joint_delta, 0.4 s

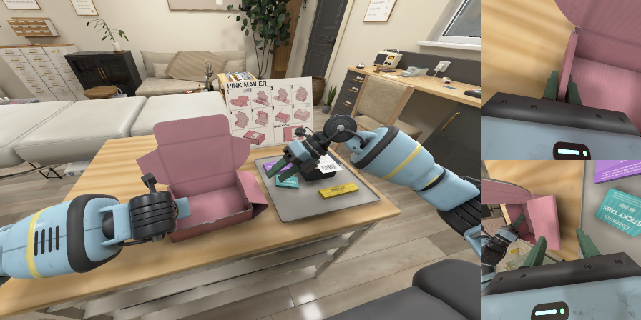R joints 85 56 -48 104 -78 75 -148, 517 -212 97, 8 66 -75, 16 -75 -64, 58. L joints 103 31 -87 120 -141 96 -90, 517 115 24, 57 10 -82, 10 -99 -5, 15. Torso joints 366. Base. Head -14 41. Camera 208 -20 457, 74 -18 -65, -24 -97 0

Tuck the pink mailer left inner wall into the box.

R501499500498500501500500 L491509488508467477510498 B500500500 E501500
